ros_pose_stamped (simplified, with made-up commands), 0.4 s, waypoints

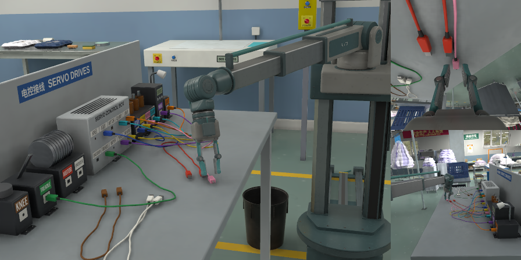R 912 -390 35, 32 19 -93, -51 86 0, 26. Base. Camera 2114 -59 537, -91 -28 -30, -28 96 -4
pose: {position: {x: 0.9121, y: -0.3898, z: 0.0347}, orientation: {x: -0.261, y: 0.947, z: 0.051, w: 0.183}}
gripper: {position: 0.0261}
base: {forward: 0.0000, left: 0.0000, turn_left: 0.000}

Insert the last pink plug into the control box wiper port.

pose: {position: {x: 0.9121, y: -0.3898, z: 0.0197}, orientation: {x: -0.261, y: 0.947, z: 0.051, w: 0.183}}
base: {forward: -0.0004, left: 0.0000, turn_left: 0.000}
